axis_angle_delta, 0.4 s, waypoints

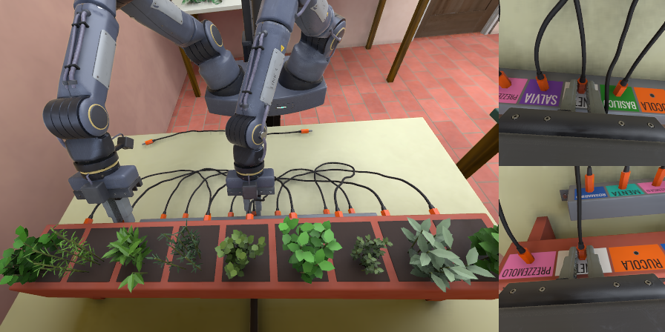R 666 -314 160, 41 0 -91, -1 100 0, 14. L 607 -44 50, 41 -1 -91, 1 100 0, 14. Base. Camera 867 1 583, -61 -9 -78, -1 99 -10

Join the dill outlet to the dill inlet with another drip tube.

right position: 0.1 0.1 0.0; rotation: -0.18 0.98 0.12 0.6; gripper: 2.4
left position: 0.0 0.1 0.0; rotation: 0.24 0.84 0.49 0.8; gripper: 2.4
base: -0.1 0.0 -0.1
